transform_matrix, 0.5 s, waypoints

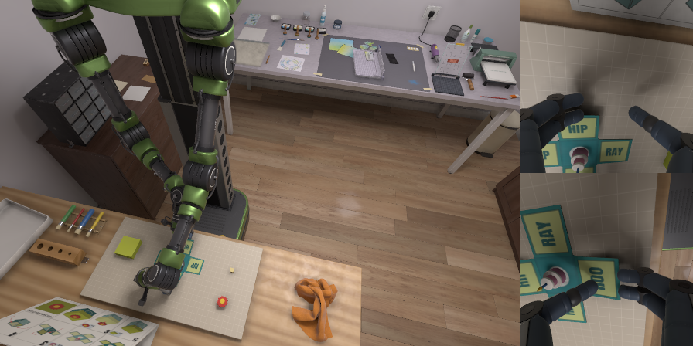R 422 125 835, 15 0 -99, -99 0 -15, 23, tips 0 -19 130, 12 21 132, -12 21 132. L 614 89 843, 0 -11 -99, 0 -99 11, 56, tips 0 37 134, 12 -36 136, -12 -36 136. Base. Camera 794 527 1940, -58 -13 -81, -22 98 0
right matrix: 0.004 -0.988 0.154 0.422 -1.000 -0.004 -0.001 0.125 0.002 -0.154 -0.988 0.835; gripper: 0.023; thumb: 0.000 -0.019 0.130; index: 0.012 0.021 0.132; middle: -0.012 0.021 0.132
left matrix: 1.000 -0.003 -0.005 0.614 -0.003 -0.994 -0.108 0.089 -0.004 0.108 -0.994 0.843; gripper: 0.056; thumb: 0.000 0.037 0.134; index: 0.012 -0.036 0.136; middle: -0.012 -0.036 0.136
base: 0.000 0.000 0.000

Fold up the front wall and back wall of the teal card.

right matrix: 0.005 -0.914 0.405 0.444 -1.000 -0.003 0.005 0.125 -0.003 -0.405 -0.914 0.871; gripper: 0.017; thumb: 0.000 -0.019 0.129; index: 0.012 0.015 0.130; middle: -0.012 0.014 0.129
left matrix: 0.991 0.014 -0.136 0.590 -0.001 -0.994 -0.105 0.089 -0.137 0.104 -0.985 0.870; gripper: 0.057; middle: -0.012 -0.037 0.137
